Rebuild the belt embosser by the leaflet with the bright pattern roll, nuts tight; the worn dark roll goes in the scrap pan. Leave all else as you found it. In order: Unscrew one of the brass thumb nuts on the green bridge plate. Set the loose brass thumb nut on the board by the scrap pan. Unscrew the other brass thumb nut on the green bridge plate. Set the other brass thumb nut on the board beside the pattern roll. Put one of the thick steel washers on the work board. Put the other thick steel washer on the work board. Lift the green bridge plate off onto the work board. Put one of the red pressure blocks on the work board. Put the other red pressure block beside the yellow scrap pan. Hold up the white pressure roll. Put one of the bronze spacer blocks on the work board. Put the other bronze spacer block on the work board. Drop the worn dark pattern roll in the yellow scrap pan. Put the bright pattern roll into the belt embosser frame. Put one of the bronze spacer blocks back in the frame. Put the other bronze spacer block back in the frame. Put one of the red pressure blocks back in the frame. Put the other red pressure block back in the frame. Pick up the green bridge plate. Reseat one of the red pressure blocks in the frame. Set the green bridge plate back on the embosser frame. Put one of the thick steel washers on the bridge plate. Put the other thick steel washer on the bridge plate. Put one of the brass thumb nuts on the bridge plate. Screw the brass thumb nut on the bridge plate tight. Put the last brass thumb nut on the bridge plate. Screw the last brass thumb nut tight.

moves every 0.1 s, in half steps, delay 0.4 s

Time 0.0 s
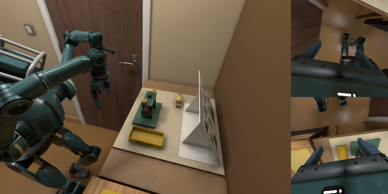C540 R453622390500600499517501599110e398582340 L434625454499600500484500401110e379588501

hold
R500496500 L500496500
R500488500e500488500 L500488500e500488500
R500478500e500476500 L500478500e500476500
R500466500e500464500 L500466500e500464500
R500456500e500460500 L500456500e500458500
R500448500e500458502 L500448500e500454498
R500450500e501458504 L500450500e500456498
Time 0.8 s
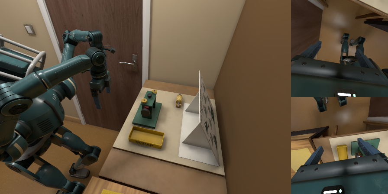C540 R453620390500600499516501599110e398579340 L435622454499600500484500401110e379585501

R500456500e500458502 L500454500e500456498
R500458500e500458500 L500458500e500458500
R500458500e500458500 L500458500e500458500
R500460500e500458500 L500460500e500458500
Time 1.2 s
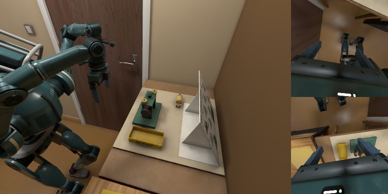C540 R453609390500600499516501599110e398571340 L435612454499600500484500401110e379576501

R500460500e500458500 L500460500e500458500
R500458500e500458500 L500458500e500458500
R500456500e500458500 L500456500e500458500
R500460500e500458500 L500460500e500460502
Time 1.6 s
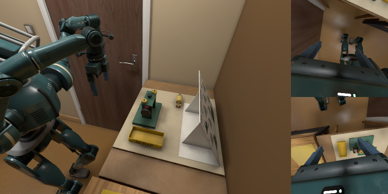C540 R453600390500600499516501599110e398562341 L435603454499600500484500401110e379567501

R500460500e500458498 L500462500e500460502
R500458500e500458500 L500460500e500458500
R500456500e500458500 L500456500e500456500
R500458500e500458500 L500456500e500456500
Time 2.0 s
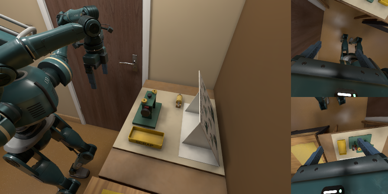C540 R453591390500600499516501599110e398553341 L435594454499600500484500401110e379558501

R500460500e500458500 L500458500e500458500
R500462500e500458500 L500462500e500460500
R500466500e500458498 L500468500e500462502
R500476500e501464496 L500476500e501468504
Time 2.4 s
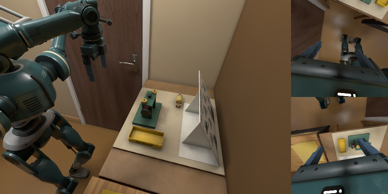C540 R453582390500600499516501599110e398544341 L434585454499600500484500401110e379549501

R500488500e501478496 L500486500e502482502
hold
hold
hold
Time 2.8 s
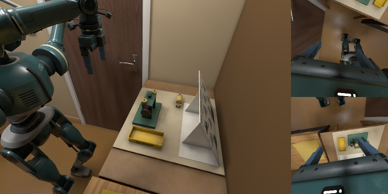C540 R453575390500600499516501599110e398535340 L434578454499600500484500401110e379541501

hold
L500500500
L501500504500498500500
L502502514498496500500
L501504527496492497500
L501506541494488497500e479522525
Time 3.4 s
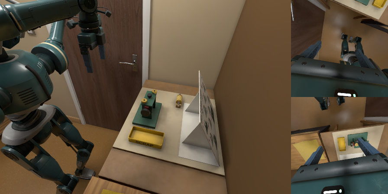C540 R453575390500600499516501599110e398535340 L434578454499600500484500401110e379540501

L501510551492486497500e475528528
L500516559490484496500e473538536
L501524563490482496500e477550541
L501532565488480498500e478558543
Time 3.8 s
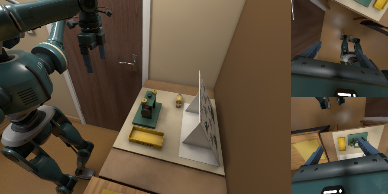C540 R453575390500600499516501599110e398535340 L435579459501600498489498401110e377544505

L501544563488482500500e482566544
L502554559487484502500e490574543
L505562550487488504500
L510568536487492506500e512584535
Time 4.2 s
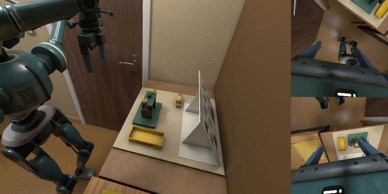C540 R453575390500600499516501599110e398535340 L435584472504599490502490401110e371554514

L515576521487496506500e521590530
L520578503489500506500e533586522
L524576488493504507500e548584515
L529570473497510506500e560574506
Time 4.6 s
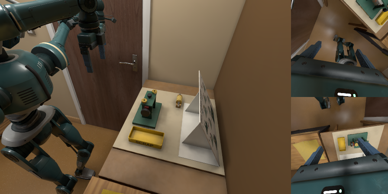C540 R453575390500600499516501599110e398535340 L436596483503598480511480403110e371571522

L532564459499514504500e565562499
L531556451504516503500e571554490
Re498498500 L532546445508518501500e574542485
L530536442510520500500e577530479
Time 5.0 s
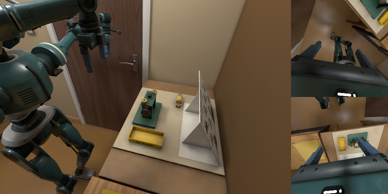C540 R453575390500600499516501599110e398535340 L441612481498596474509474404110e380589526

L531528438513522496500e578518475
L529522440515520495500e570506474
L523514451516518493500e559496474
L518510456516516493500e553490475
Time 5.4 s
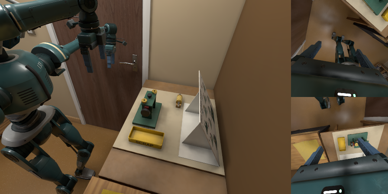C540 R453575390500600499516501599110e398534340 L447622470494597478497478402110e395598523

L516506464516514493500e547490476
L513502470513512494500e538488478
Re500496498 L510500477511508496500e527488483
L507500485507506495500e517488487
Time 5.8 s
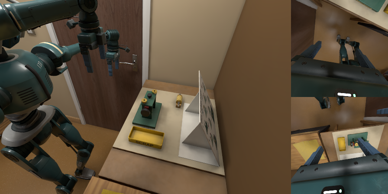C540 R453575390500600499516501599110e398534340 L452626459496599490483490402110e409598517

L506500491505504497500
hold
hold
hold
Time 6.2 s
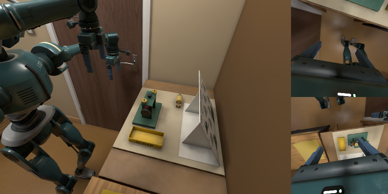C540 R453575390500600499517501599110e398534340 L455626454499600499476499403110e415596513

B502501500
B510505500
B522510501
B536516501
B546521501
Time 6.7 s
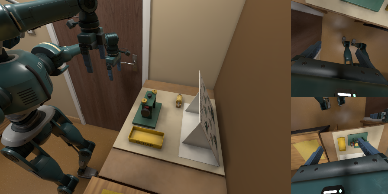C540 R453575390500600499516501599110e398535340 L455626453500600500475500403110e416596512

B553525501
B555526501
B555525501
B551523501
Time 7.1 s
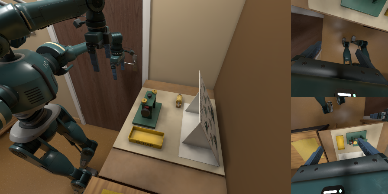C540 R464575393501600499516500599110e412534344 L466626457500600500475500403110e430596517

B543519501
L496498499 B533515501
B519509501
hold
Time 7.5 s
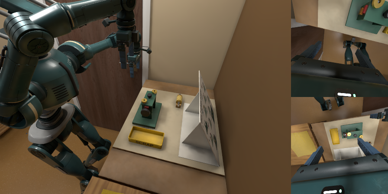C540 R489575400500600499516501599110e437535351 L491626464500600500476500403110e454596523

hold
hold
hold
hold
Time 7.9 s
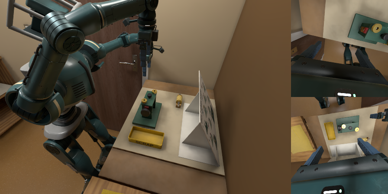C540 R503575404500600499516501599110e447535354 L504626468499600500476500403110e464596527

hold
hold
hold
hold
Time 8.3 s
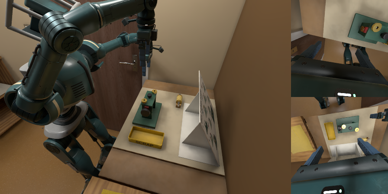C540 R501575404500600499516501599110e447535354 L503626468500600500476500403110e463596526

E499504
E495522
E490548
E486568
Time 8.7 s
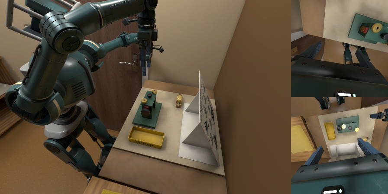C540 R502575404500600499516501599110e447535354 L503626468500600500476500403110e463596526

E486567
E491546
hold
hold
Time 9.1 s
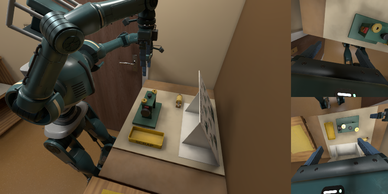C540 R502575404500600499516501599110e447535354 L503626468500600500476500403110e463596526

hold
hold
hold
hold
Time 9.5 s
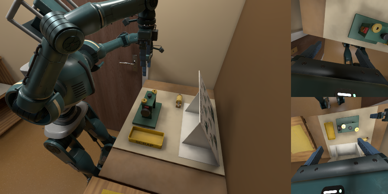C540 R502575404500600499516501599110e447535354 L503626468500600500476500403110e463596526

hold
R498508498500500502500
R495524493497500506500e514510486
R488546486495502511500e527520473
R480566480494502517500e539530460
R473578477492500519500e546542451
R467584472490498517500e551554442
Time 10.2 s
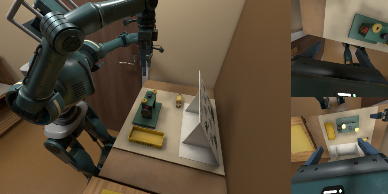C540 R501576404499600499516501599110e448535353 L503626468500600500476500403110e463596526

R461586471490498513500e552568434
R459580469495498507500e551578430
R461574469498498502500e543586427
R466562468501500494500e535590430
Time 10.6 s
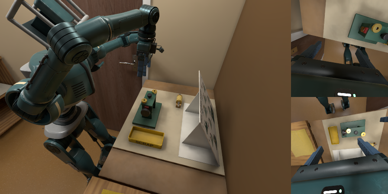C540 R497590399488599493516508598110e457544342 L503626468500600500476500403110e463595526

R471552470505504489500e526590435
R479542473508508485500e515584439
R485534476510510485500e508576449
R490526479510510485500e501564458
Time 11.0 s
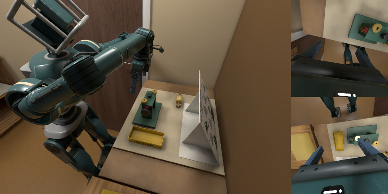C540 R489607393484598490514512598110e466561327 L503626468500600500476500403110e463596526

R494518483507508489500e499548472
R495510489505506493500e498530482
R498504496502504496500e499516490
hold
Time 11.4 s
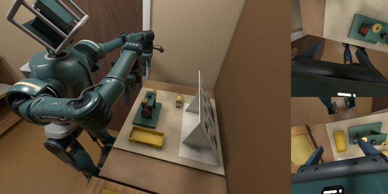C540 R485615387495600497520504598110e468578316 L503626468500600500476500403110e463596526

hold
hold
L518492482498476496490
L541482461497450492500
